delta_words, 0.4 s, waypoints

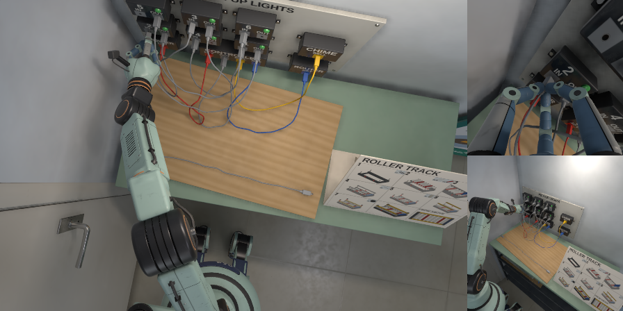R -224 940 388, -1 44 90, 99 -11 6, 5, tips 0 -10 147, 8 4 145, -10 7 147. Base. Camera 2015, 2 100 8, 100 -2 0

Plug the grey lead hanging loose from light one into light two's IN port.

R up 2 away 1 close 5t500508496i493495496m510493494 B500500500
